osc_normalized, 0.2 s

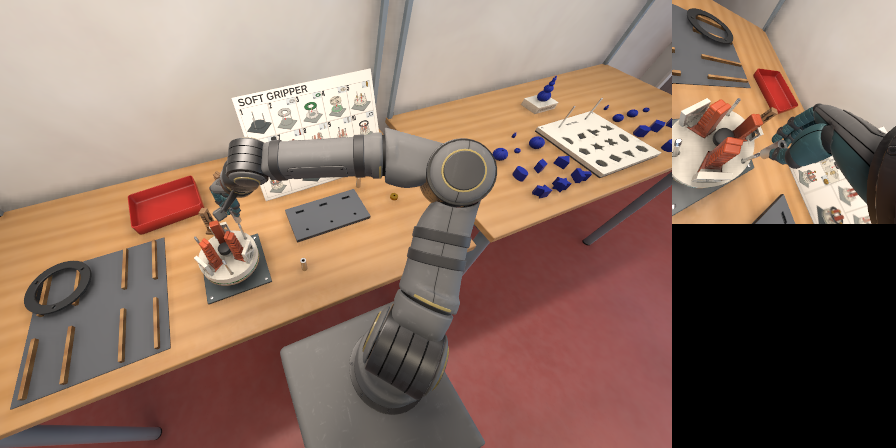R 462 195 176, 0 0 -100, 86 51 0, 7, tips 12 30 105, 20 49 106, 5 51 105. Base. Camera 8 131 662, 55 -23 -80, -38 -93 0

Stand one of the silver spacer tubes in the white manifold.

[-0.001, 0.001, -0.040, 0.060, 0.020, 0.000, 1.00, 0.000, 0.000, 0.000, 0.000, 0.000, 0.000, 0.000, 0.000, 0.000, 0.000, 0.000, 0.000]
